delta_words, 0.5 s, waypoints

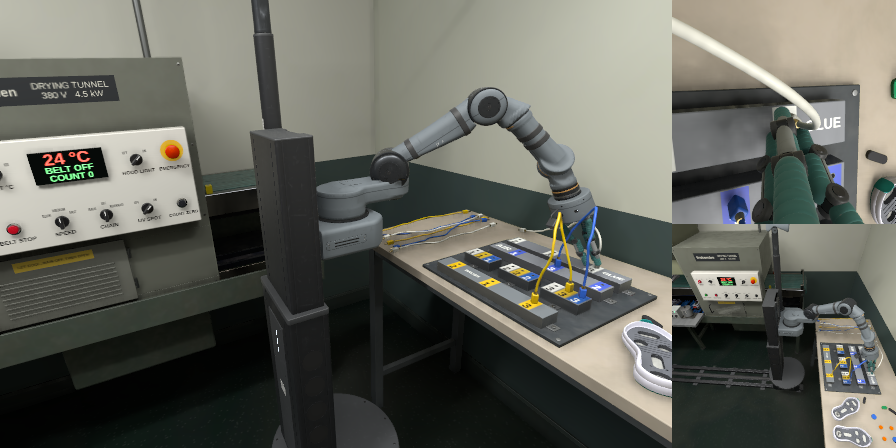R 683 470 925, 41 90 -13, 86 -43 -29, 16. Base. Camera 1385, -2 34 94, 100 5 0

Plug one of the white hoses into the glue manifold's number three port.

R up 1 tipaway 0 open 15 B499500500
